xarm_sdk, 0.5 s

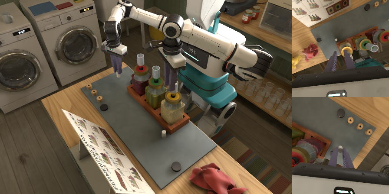R 449 -248 1026, 1 0 -100, 34 -94 0, 19. L 426 148 1193, 0 0 -100, -25 -97 0, 29. Base. Camera 887 641 1824, -40 -57 -72, -80 60 -3
right.set_servo_cartesian([449.2, -247.8, 1025.9, -180.0, -0.3, 19.8])
right.set_gripper_position(124)
left.set_servo_cartesian([425.7, 148.4, 1192.8, 179.7, 0.1, -14.6])
left.set_gripper_position(191)
base.move(0.0, 0.0, 0.0)

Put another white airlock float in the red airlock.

right.set_servo_cartesian([426.6, -210.8, 1166.9, -180.1, 0.0, 19.9])
right.set_gripper_position(0)
left.set_servo_cartesian([466.1, 170.2, 1079.1, 180.1, 0.1, -10.2])
left.set_gripper_position(317)
